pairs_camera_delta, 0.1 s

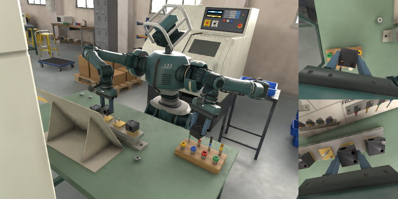R -228 48 1088, -5 91 41, -81 -28 51, 50. L 206 123 849, -24 93 28, -61 -36 71, 50. Base. Camera 631, 6 -91 -41

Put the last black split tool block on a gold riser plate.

R: position x=+0 y=-2 z=+0 rotation rx=-0.2 ry=+0.0 rz=+0.0 grip=-12 | L: position x=+0 y=-2 z=+0 rotation rx=-0.1 ry=+0.0 rz=+0.0 grip=-12
